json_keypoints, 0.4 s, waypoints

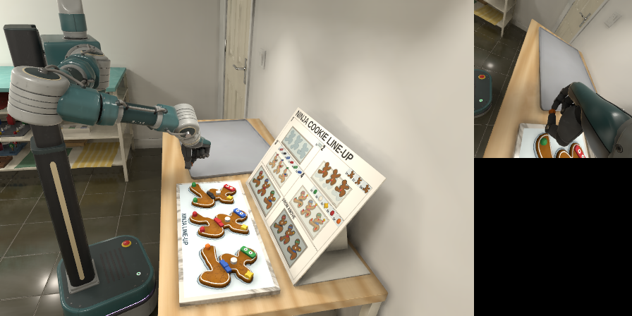R 281 -388 64, -1 1 -100, 68 74 0, 2, tips 18 34 106, 18 57 108, 6 44 64, -10 42 57, -22 41 52. Base. Camera -67 -1187 554, 48 74 -46, 85 -52 5
{"arm": {"points": [282.0, -389.4, 184.5, 274.0, -396.3, 64.4, 288.8, -380.3, 64.5], "thumb": [17.7, 33.7, 106.3], "index": [18.4, 56.7, 108.1], "middle": [6.4, 44.2, 64.4], "ring": [-10.3, 42.5, 57.2], "little": [-21.8, 41.0, 51.9]}, "base": [0.0, 0.0, 0.000]}

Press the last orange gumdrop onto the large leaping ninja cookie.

{"arm": {"points": [245.1, -487.6, 184.6, 235.8, -492.1, 64.6, 253.1, -482.1, 64.5], "thumb": [18.4, 35.7, 104.1], "index": [19.4, 51.8, 105.2], "middle": [6.4, 44.3, 64.5], "ring": [-10.4, 42.7, 56.9], "little": [-21.2, 40.2, 52.5]}}
